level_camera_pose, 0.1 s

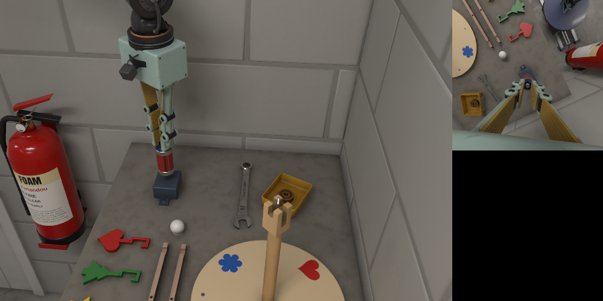R -147 590 795, 0 100 0, -75 0 67, 18. Base. Camera 756, 0 62 78, 100 0 0
R463647449500600500425500567018 B500500500

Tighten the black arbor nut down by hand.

R463647449500600500454500589009
